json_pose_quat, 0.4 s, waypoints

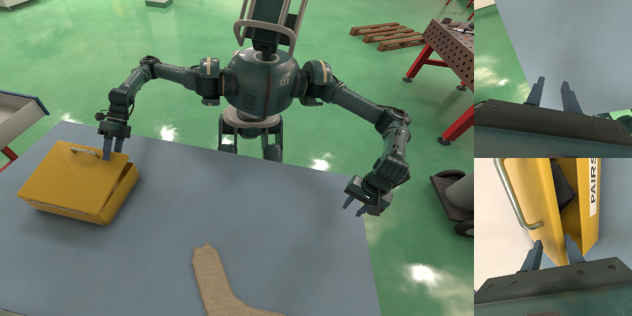R 314 -560 131, 71 -19 -68, -65 18 -74, 42. L 535 247 111, 0 0 -100, -66 -75 0, 34. Base. Camera 843 -186 735, -65 9 -76, 7 100 6
{"right": {"position": [0.314, -0.560, 0.131], "rotation": [0.244, -0.557, 0.727, -0.319], "gripper": 0.042}, "left": {"position": [0.535, 0.247, 0.111], "rotation": [0.001, 0.936, -0.352, 0.003], "gripper": 0.034}, "base": [0.000, 0.000, 0.000]}

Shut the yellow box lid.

{"right": {"position": [0.291, -0.554, 0.118], "rotation": [0.246, -0.556, 0.727, -0.319]}, "left": {"position": [0.534, 0.248, 0.112]}}
